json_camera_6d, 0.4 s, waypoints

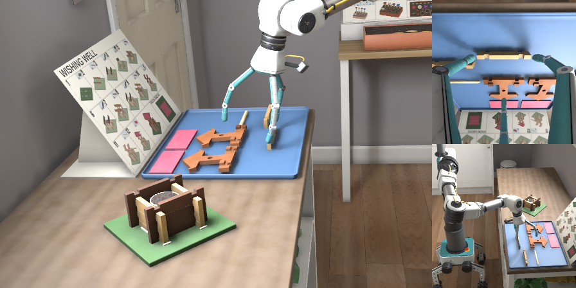R 102 -49 1494, -15 89 43, -66 23 -72, 149, tips 0 -81 199, 70 40 199, -70 40 200. Base. Camera 1383, -10 -92 -38
{"arm": {"position": [0.102, -0.049, 1.494], "rotation": [0.737, 0.389, -0.552, -0.658, 0.232, -0.716], "gripper": 0.149, "thumb": [0.000, -0.081, 0.199], "index": [0.070, 0.040, 0.199], "middle": [-0.070, 0.040, 0.200]}, "base": [0.000, 0.000, 0.000]}

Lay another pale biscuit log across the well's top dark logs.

{"arm": {"position": [0.103, -0.039, 1.497], "rotation": [0.737, 0.391, -0.551, -0.658, 0.231, -0.717], "gripper": 0.149, "thumb": [0.000, -0.081, 0.199], "index": [0.070, 0.040, 0.200], "middle": [-0.069, 0.040, 0.200]}, "base": [0.000, 0.000, 0.000]}
